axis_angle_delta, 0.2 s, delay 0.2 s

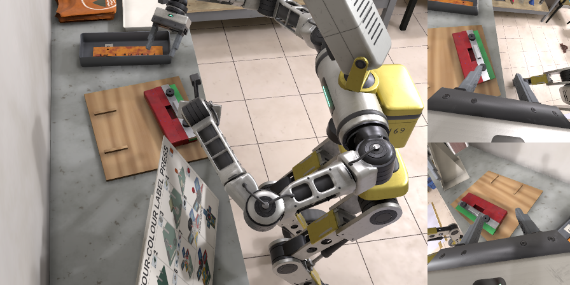R 536 -355 154, 41 71 -58, 87 -50 0, 70. L 432 -76 164, -16 -69 -71, -97 23 0, 70. Base. Camera 577 995 1314, -11 -63 -77, -99 11 5

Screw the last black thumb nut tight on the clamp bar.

done
